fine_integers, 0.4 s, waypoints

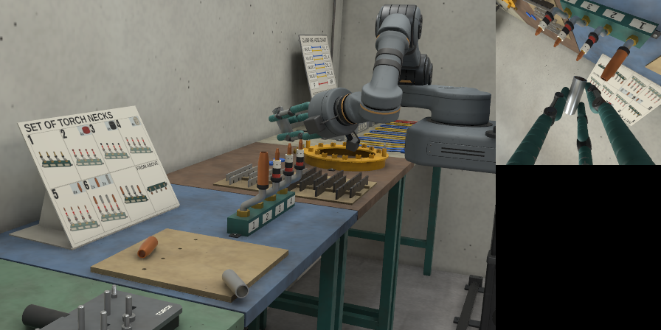R 421 256 254, 86 -43 -28, -17 28 -94, 39. Base. Camera -130 1658 475, 40 -89 -21, -91 -42 3
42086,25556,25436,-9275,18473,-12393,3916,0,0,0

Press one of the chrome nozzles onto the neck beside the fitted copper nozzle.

45879,20234,23183,-4807,16340,-11719,3032,-2,16,0
